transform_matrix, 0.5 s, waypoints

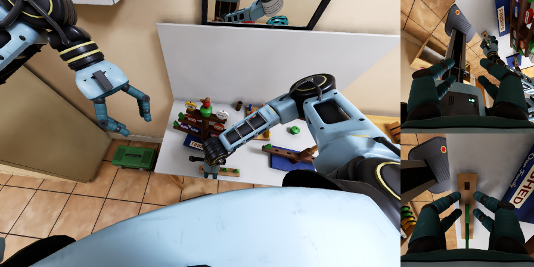R 270 -102 41, 0 0 -100, 95 -32 0, 20, tips 19 -18 131, 19 18 131, -19 19 131, -19 -19 131. L 343 98 390, -37 -20 -91, 48 -88 0, 43, tips 19 29 131, 19 -30 131, -19 -30 131, -19 29 131. Base. Head -14 60. Camera 118 -16 662, 48 -12 -87, -24 -97 0
right matrix: 0.323 0.947 -0.002 0.270 0.947 -0.323 0.001 -0.102 0.000 -0.002 -1.000 0.041; gripper: 0.020; thumb: 0.019 -0.018 0.131; index: 0.019 0.018 0.131; middle: -0.019 0.019 0.131; ring: -0.019 -0.019 0.131
left matrix: 0.792 0.483 -0.372 0.343 0.438 -0.875 -0.204 0.098 -0.425 -0.001 -0.905 0.390; gripper: 0.043; thumb: 0.019 0.029 0.131; index: 0.019 -0.030 0.131; middle: -0.019 -0.030 0.131; ring: -0.019 0.029 0.131
base: 0.000 0.000 0.000
head: -0.243 1.049

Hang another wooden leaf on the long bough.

right matrix: 0.323 0.946 -0.001 0.270 0.946 -0.323 0.001 -0.102 0.000 -0.001 -1.000 0.041; gripper: 0.002; thumb: 0.019 -0.008 0.131; index: 0.019 0.009 0.131; middle: -0.019 0.008 0.131; ring: -0.019 -0.007 0.131
left middle: -0.019 -0.029 0.131
